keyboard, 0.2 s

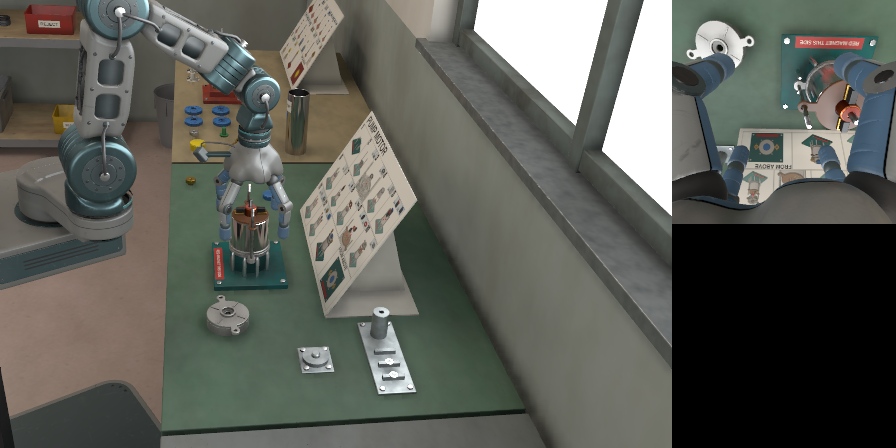R -103 749 1291, 0 100 0, 56 0 83, 132, tips 0 -75 158, 76 0 158, 0 76 158, -76 0 158. Base. Camera 919, 4 50 86, 100 -8 0

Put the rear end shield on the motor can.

> a4 f17 s45 q3 x19 thumb 0 6 0 index -5 0 0 middle 0 -5 0 ring 5 0 0
